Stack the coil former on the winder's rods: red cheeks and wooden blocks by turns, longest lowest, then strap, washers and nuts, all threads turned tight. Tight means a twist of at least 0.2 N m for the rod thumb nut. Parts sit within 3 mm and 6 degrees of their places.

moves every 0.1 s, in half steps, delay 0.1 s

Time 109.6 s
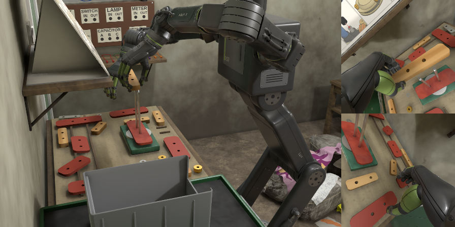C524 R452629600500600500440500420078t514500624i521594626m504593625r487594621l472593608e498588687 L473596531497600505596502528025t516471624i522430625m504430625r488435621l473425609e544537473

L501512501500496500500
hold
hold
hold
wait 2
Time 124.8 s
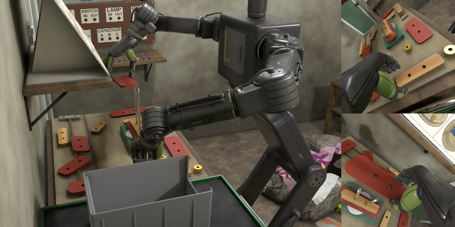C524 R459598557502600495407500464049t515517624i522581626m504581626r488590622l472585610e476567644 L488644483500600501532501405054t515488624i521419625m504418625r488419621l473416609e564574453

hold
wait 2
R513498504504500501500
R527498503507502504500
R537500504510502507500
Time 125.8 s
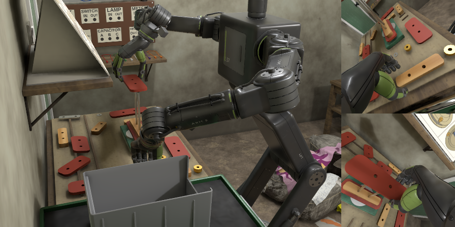C524 R468599558497600506406499467049t515517624i522581626m504581626r488590622l472585610e476564637 L488644482500600501532501405054t515488624i521419625m504418625r488419621l473416609e564574453

R509502502
R506504503
R503508503
R502510504
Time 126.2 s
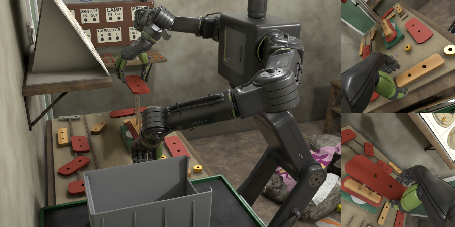C524 R469601558496600507406499467049t515517624i522581626m504581626r488590622l472585610e476565636 L488644483500600501532501405054t515488624i521419625m504418625r488419621l473416609e564574453

R500514503
R500516503
R503518503e500502500
R503510503
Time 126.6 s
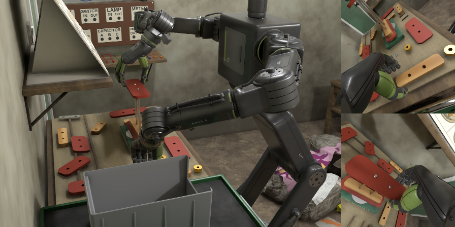C524 R469604558496600507406499467049t515517624i522581626m504581626r488590622l472585610e476567637 L488644483500600501532501405054t515488624i521419625m504418625r488419621l473416609e564574453

hold
hold
hold
R500506503
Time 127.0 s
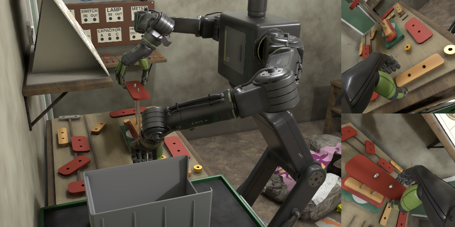C524 R469605558496600507406499467049t515517624i522581626m504581626r488590622l472585610e476566637 L488644483500600501532501405054t515488624i521419625m504418625r488419621l473416609e564574453

R500518503
R502530504
R502538504
R502546504496500499500
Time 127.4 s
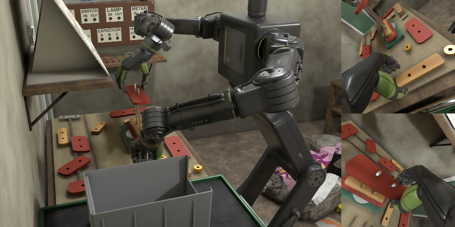C524 R469612558496600507406499467049t515517624i522581626m504581626r488590622l472585610e475570637 L488644483500600501532501405054t515488624i521419625m504418625r488419621l473416609e564574453

R502548504494500497500
R500544503494500497500
R500536503493500499500
R502520504
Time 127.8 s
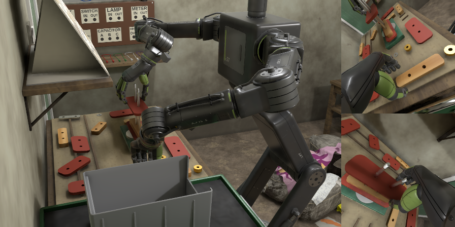C524 R469621558498600504406499467049t515517624i522581626m504581626r488590622l472585610e476575639 L488644483500600501532501405054t515488624i521419625m504418625r488419621l473416609e564574453

hold
hold
hold
R501508501
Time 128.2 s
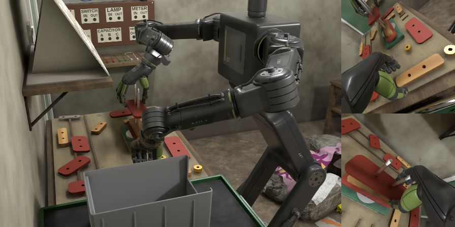C524 R469623558498600502406499467049t515517624i522581626m504581626r488590622l472585610e476578640 L488644482500600501532501405054t515488624i521419625m504418625r488419621l473416609e564574453

R500522503
R502536504
R502544504e503522500
R503550503e503522497
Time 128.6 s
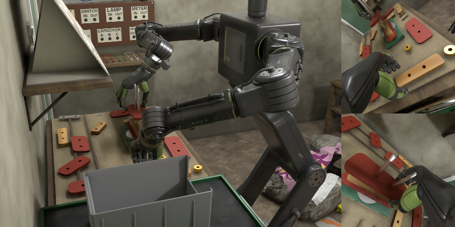C524 R469628558498600500406498467049t515516624i523580625m505580626r488590622l472585610e476581641 L488644483500600500532500405054t515488624i521419625m504418625r488419621l473416609e564574453

R503556503e503524494
R503564503
R499544501
R499526501
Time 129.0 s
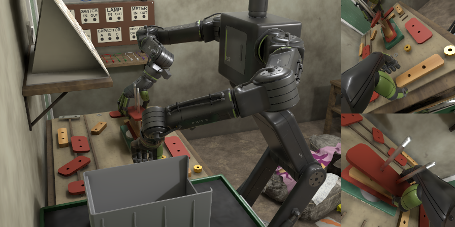C524 R470636558498600500406498467020t517534619i522572624m504567623r488590622l472585610e477584641 L488644483500600500532500405054t515488624i521419625m504418625r488419621l473416609e564574454

R497514500i499479494
Rt501521490i499481495
Ri499481495
hold
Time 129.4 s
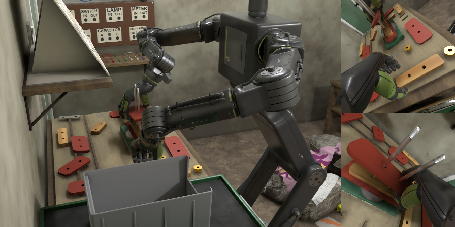C524 R469638558497600500406497467006t518543616i522566622m505562621r488590622l472585610e477586641 L488644483500600500532500405054t515488624i521419625m504418625r488419621l473416609e564574454

Rt500520491
Rt500515494i499486497
R497498500t500505498i500496499
R497496500504498496500t500499500i500501500m500501500r500501500l500501500
R497494500t500498500i500503500m500503500r500504500l500502500
R499492499t500498500i500504500m500505500l500504500
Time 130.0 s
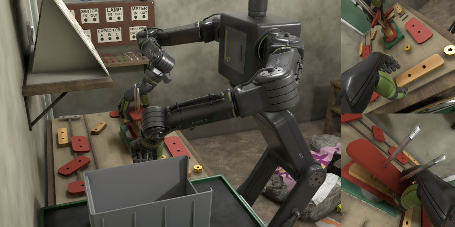C524 R469638558497600500406498467012t518539617i522568623m505563621r487592622l472586610e477586641 L488644483500600501532501405054t515488624i521419625m504418625r488419621l473416609e564574454

R500488500503500497500r500501500l500501500
R500484500t499496502i500502501m500505501r500495500l500499500
R500482500t499496502i500498501m500503501r500492500l500495500
R500482500500500497500t499496502r500491500l500492500
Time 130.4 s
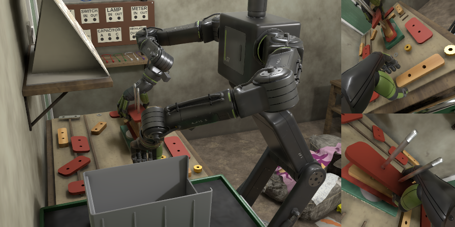C524 R469637558499600501406499467021t517534619i522571623m504569622r488589622l472586610e477585641 L488644483500600501532501405054t515488624i521419625m504418625r488419621l473416609e564574453

R500482500r500491500
R501482501r500491500l500495500
R501486501r500492500l500497500
Rt500502499
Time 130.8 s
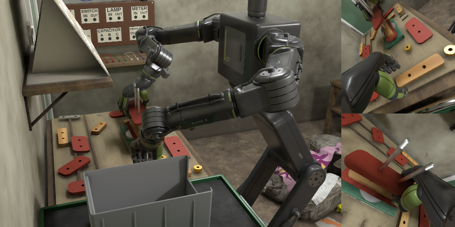C524 R469634558500600500406500467023t517531620i522569624m504569622r488578622l472578610e477584642 L488644483500600501532501405054t515488624i521419625m504418625r488419621l473416609e564574453

hold
hold
Rt499493502i499505500m500505501r500502500l500503500
Rt498487504i499508501m500507502r500503500
Rt497483505i499508502
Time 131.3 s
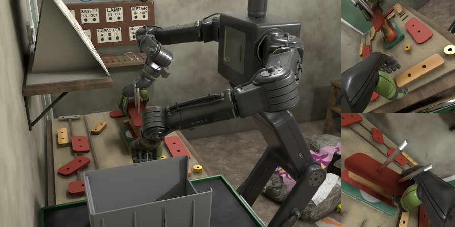C524 R469634558500600500406500467028t517529620i522572624m504572623r488577622l472579610e477584642 L488644483500600501532501405054t515488624i521419625m504418625r488419621l473416609e564574453

Rt498489503m500504502r500501500
R501498501500500500500
hold
R502500504t501501500
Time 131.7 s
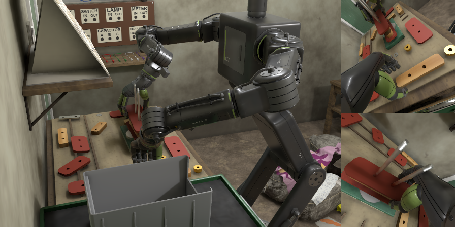C524 R469634558500600500406500467048t514515624i521578626m504577625r488578622l472580610e477584642 L488644483500600501532501405054t515488624i521419625m504418625r488419621l473416609e564574453

hold
R503502503
R501504501
R501508501
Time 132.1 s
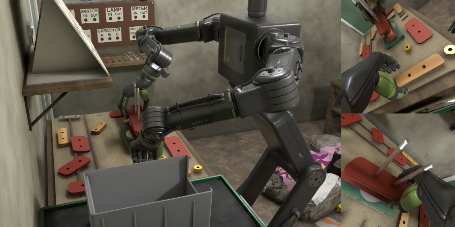C524 R469635558500600500405500467047t515515624i521578626m504577625r488578622l472580610e477584642 L488644483500600501532501405054t515488624i521419625m504418625r488419621l473416609e564574453

R501508501
R501508501
R503508503i500499500
R503506503t500501500
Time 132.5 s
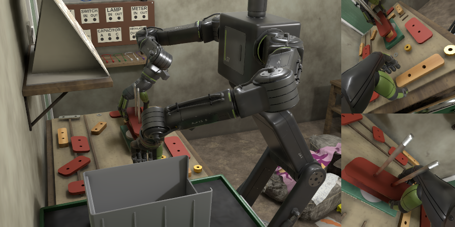C524 R469637558500600500406500467047t515515624i521578626m504577625r488578622l472580610e477586642 L488644483500600501532501405054t515488624i521419625m504418625r488419621l473416609e564574453

hold
hold
hold
R500502503
R500506503i499499499
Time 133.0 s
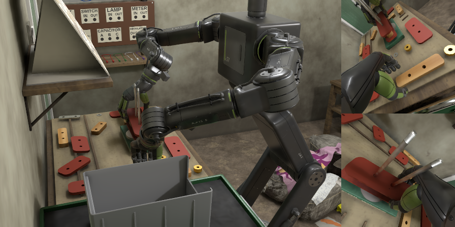C524 R469637558500600500406500467047t515516624i521578626m504577625r488578622l472580610e477586642 L488644483500600501532501405054t515488624i521419625m504418625r488419621l473416609e564574453

R501508501
R501508501
R501508501i500499500
R503506503
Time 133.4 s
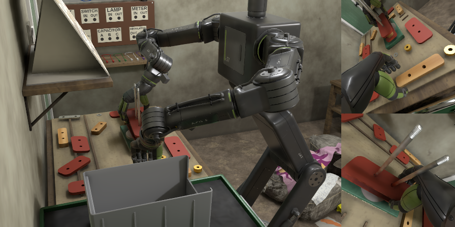C524 R469639558500600500406500467047t515516624i520578625m504577625r488578622l472580610e477587642 L488644483500600501532501405054t515488624i521419625m504418625r488419621l473416609e564574453

R503502503
R501500501
hold
Ri501499500
Rt500495500i501506501m500507500r500506500l501506500
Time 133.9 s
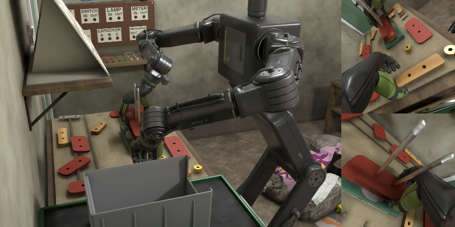C524 R469640558500600500406500467047t515516624i521578625m504577625r488578622l472580610e477588642 L488644483500600501532501405054t515488624i521419625m504418625r488419621l473416609e564574453

Rt500489500i501512501m500511500r500510500l500510499
Rt500489500i500513500
Rt500493500i500507500l500504499
Rt500499500i499500500
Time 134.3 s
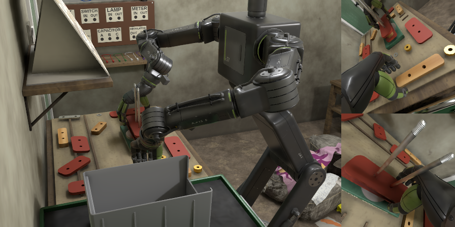C524 R469640558500600500406500467069t515505624i521590626m504588625r487588622l472590609e477588642 L488644483500600501532501405054t515488624i521419625m504418625r488419621l473416609e564574453

hold
hold
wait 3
L497510503t500488500i500512500m500512500r500512500l500511500
L496524504500502500500
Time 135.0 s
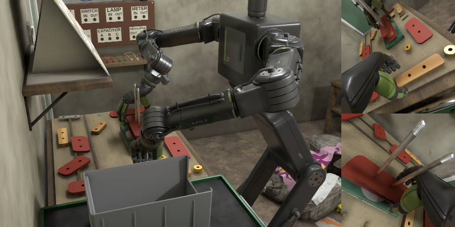C524 R469640558500600500406500467067t515506624i521588626m504588625r487588622l472590609e477588642 L488645483500600501532501405050t515486624i521421625m504421626r488421621l473419610e564574454

L499528504t500489500i500512500m500512500r500512500l500510500
L500524503t500497499i500502499m500501499l500506500
L501514501t501482495i500510497m500505498
L503504503t503465486i500519494m501509496r500503500l500505500
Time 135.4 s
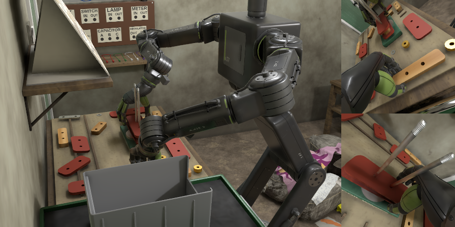C524 R469640558500600500406500467067t515506624i521588626m504588625r487588622l472590609e477588642 L487650483500600501531501405031t515476624i521431625m504430625r488433621l472429610e562577454

Lt505456479i499525491m501514495
Lt505459480
Lt506459480i499527490m500516495r500502500l500502500
Lr500507498
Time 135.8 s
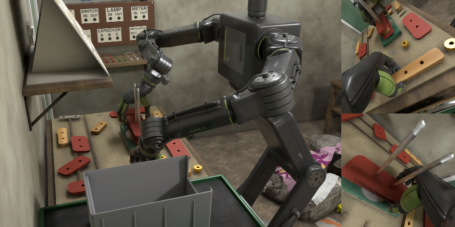C524 R469640558500600500406500467067t515506624i521588626m504588625r487588622l472590609e477588642 L487650483500600501531501405025t515471623i519431625m504431625r488435622l472434610e562577454

Lt505461481l500491500
Lm501514495r500504498
Lt504459480r501502499
Lr501501500
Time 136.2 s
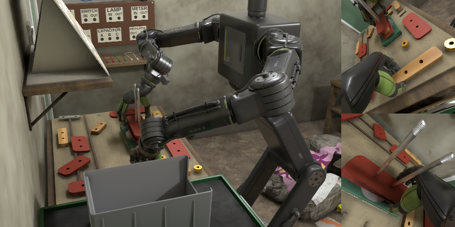C524 R469640558500600500406500467067t515506624i521588626m504588625r487588622l472590609e477588642 L487650483500600501531501405025t516472623i519432625m503432625r487438621l472425610e562577454

hold
Lt503459480
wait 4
Rr500501500l501499501
hold
Rl500499500
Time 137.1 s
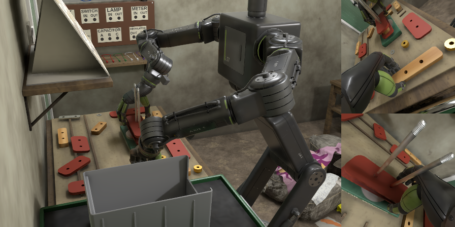C524 R469640558500600500406500467067t515506624i521588626m504588625r487589622l473590609e477588642 L487650483500600501531501405025t516472623i519432625m504432625r488437621l472425610e562577454

Rl500501500
hold
Rl500501500
R500488508e497486506 L500488503
R497472519500502500500 L502472504497498500500
R494462530500510500500 L501450511497492500500
